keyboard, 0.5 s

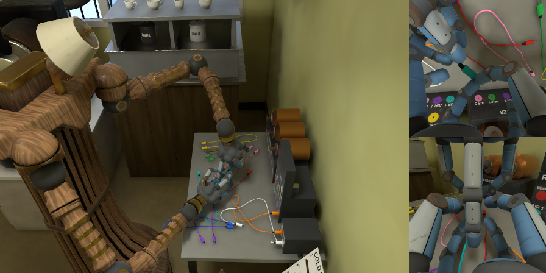R 48 1211 1150, 64 -4 76, 56 71 -43, 41, tips 0 -30 179, 31 0 179, 0 31 179, -34 0 179. L 89 1194 1201, 14 98 15, -74 0 68, 0, tips 0 7 163, 114 0 178, 0 -9 162, -115 0 177. Base. Camera 1328, -3 64 77, 100 5 0

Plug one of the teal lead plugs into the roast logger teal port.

R> d19 r9 w22 x18 thumb 0 8 0 index -8 0 0 middle 0 -7 0 ring 6 0 0
